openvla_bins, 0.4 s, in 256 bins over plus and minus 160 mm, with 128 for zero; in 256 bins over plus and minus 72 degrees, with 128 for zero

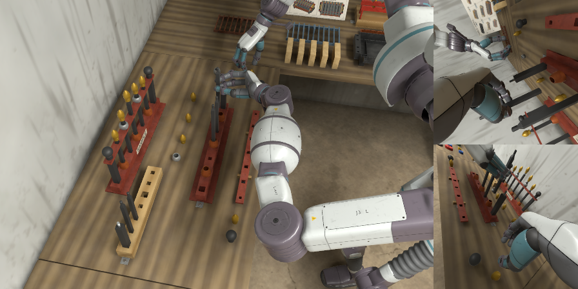R 130 -328 1636, 0 63 78, -86 40 -32, 34, tips 21 31 153, 33 85 155, 9 85 155. L 13 -207 1407, -95 -2 30, -22 74 -64, 7, tips 22 -43 153, 34 -70 155, 9 -70 155. Camera 1172, 0 -63 -77

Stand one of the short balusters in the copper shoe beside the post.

128 128 128 128 128 128 73 128 128 128 128 128 128 128 128 128 133 141 149 128 128 128 0 128 128 128 128 128 128 128 128 128
